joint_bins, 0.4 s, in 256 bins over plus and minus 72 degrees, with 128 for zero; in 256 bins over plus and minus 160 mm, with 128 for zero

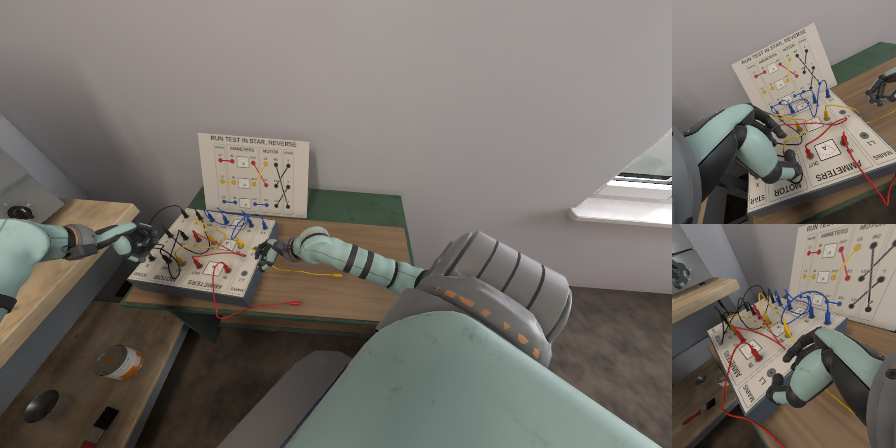R joints 4 31 -17 113 47 -53 88, 451 -162 144, 21 80 -56, 90 -38 -21, 11, tips 14 22 90, 14 56 92, 5 36 63. L joints 64 23 -40 60 98 -75 17, 583 3 239, -26 -27 -93, -72 69 0, 11, tips 14 -22 90, 14 -57 92, 6 -36 62. Torso joints 297. Base. Head -46 46. Camera 85 -59 698, 43 -50 -75, -72 -69 5

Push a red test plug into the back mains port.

133 127 118 145 113 71 161 37 128 128 128 128 128 128 128 128 128 128 128 128 129 128 128 128 36 128 128 128 128 128 128 128 128 128 128 128 128 128 128 128
